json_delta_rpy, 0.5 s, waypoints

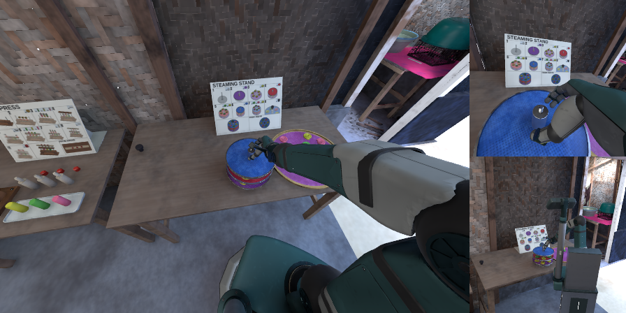R 432 305 180, 0 52 -85, 100 1 0, 61, tips 15 9 125, 21 84 125, 4 85 126. Base. Head 24 53. Camera 8 204 708, 55 25 -80, 41 -91 0

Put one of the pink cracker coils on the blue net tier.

{"arm": {"position": {"x": 27.8, "y": -36.1, "z": 53.3}, "rotation": {"roll": -2.9, "pitch": -0.8, "yaw": -2.5}, "grip": 0.64, "thumb": {"thumb_x": 0.1, "thumb_y": 0.1, "thumb_z": 0.0}, "index": {"index_x": 0.0, "index_y": 0.2, "index_z": 0.0}, "middle": {"middle_x": 0.1, "middle_y": 0.4, "middle_z": -0.2}}}
